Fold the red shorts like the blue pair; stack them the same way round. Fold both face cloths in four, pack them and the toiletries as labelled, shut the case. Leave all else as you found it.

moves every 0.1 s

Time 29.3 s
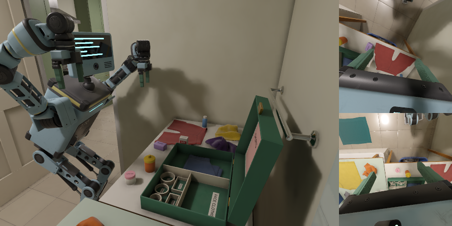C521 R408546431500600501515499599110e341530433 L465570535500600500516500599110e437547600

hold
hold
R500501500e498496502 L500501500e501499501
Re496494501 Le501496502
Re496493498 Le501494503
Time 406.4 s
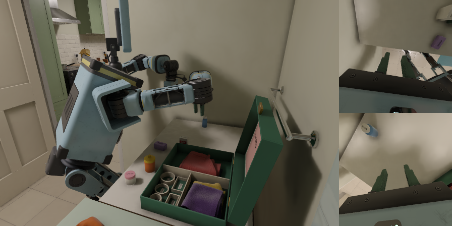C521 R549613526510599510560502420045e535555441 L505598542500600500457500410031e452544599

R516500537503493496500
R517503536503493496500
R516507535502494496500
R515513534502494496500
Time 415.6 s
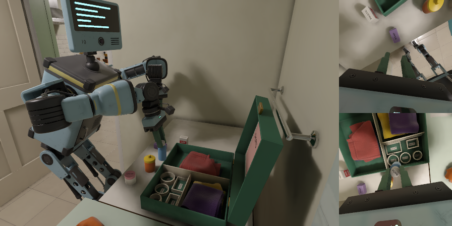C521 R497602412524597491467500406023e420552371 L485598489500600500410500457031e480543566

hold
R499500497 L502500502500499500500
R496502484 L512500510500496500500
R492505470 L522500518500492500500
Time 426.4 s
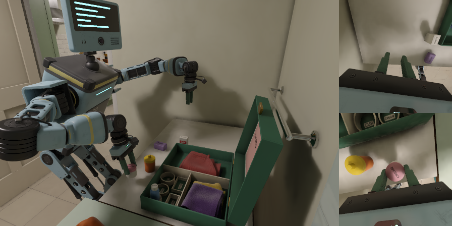C521 R464634415524597491465500406044e401567362 L533598529500600500450500414031e479549585

R522475490
R528479487e508489502
R530486485e510491503
R530493485e511495503
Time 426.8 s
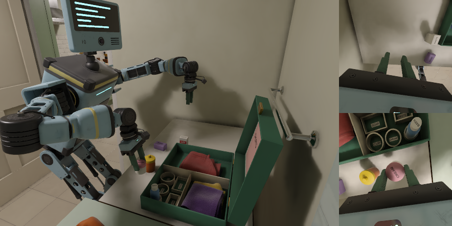C521 R476626410524597491465500406044e404563363 L533598529500600500450500414031e479549585

R530497485e514497505
R531499485
R529499486
R524500487
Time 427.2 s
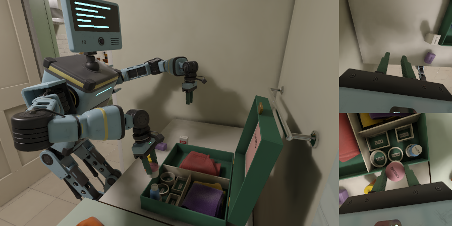C521 R488625403524597491465500406044e410562365 L533598529500600500450500414031e479549585

R520501490
R516505493
R512509494
R508512495
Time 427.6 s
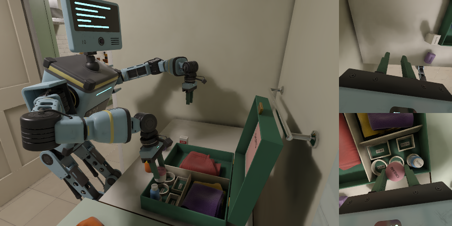C521 R495628400524597491465500406044e414563367 L533598529500600500450500414031e479549585

R505514497
R502513499
R500514500
R500515500
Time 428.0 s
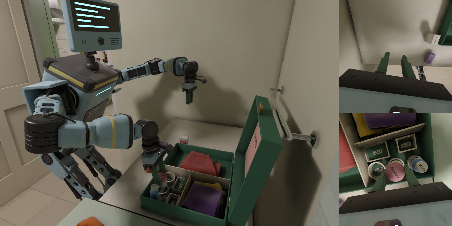C521 R496634400524597491465500406044e416566367 L533598529500600500450500414031e479549585

R500511500e502501501
R500505501
hold
R499500500
hold
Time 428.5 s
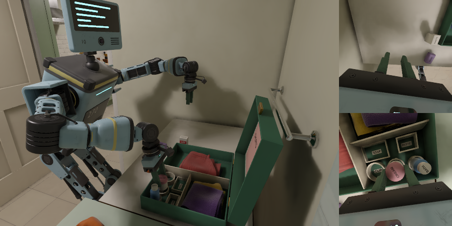C521 R496637400524597491465500406044e416566367 L533598529500600500450500414031e479549585

R500502499
R500505500
R500507500
R501507500
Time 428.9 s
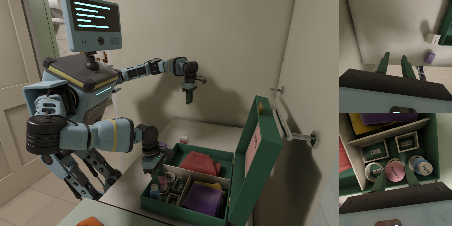C521 R496639400524597491465500406044e416567368 L533598529500600500450500414031e479549585

R501506500
R500505500
R499505500
R499505500
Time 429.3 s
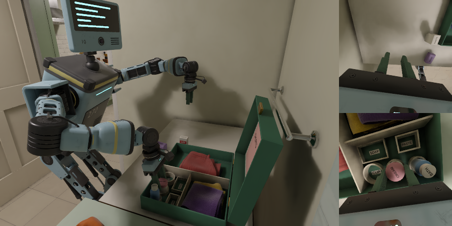C521 R496641400524597491465500406044e417568368 L533598529500600500450500414031e479549585

R500504500
R500504500
hold
R500501500
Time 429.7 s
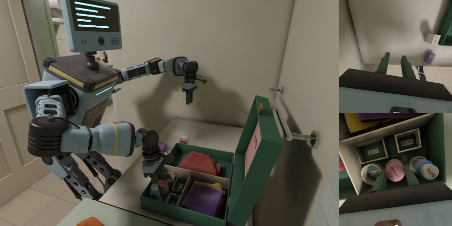C521 R496643400524597491465500406044e417568368 L533598529500600500450500414031e479549585

hold
hold
R500500500500500500509
hold
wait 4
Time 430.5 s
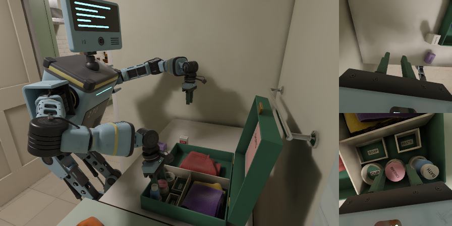C521 R496643400524597491465500406053e417568368 L533598529500600500450500414031e479549585

R499491501
R498482501
R497477501
R496477502500499500503
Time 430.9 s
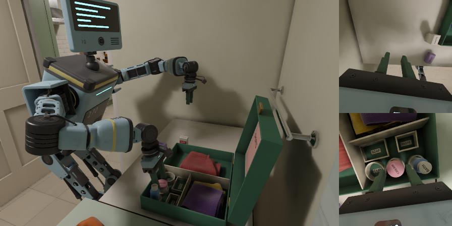C521 R495636400524597491465500406053e416566367 L533598529500600500450500414031e479549585

R496475506500495501500e497489499
R495474511500491502503e497487499
R496476517501489502500
R496481520501488502504
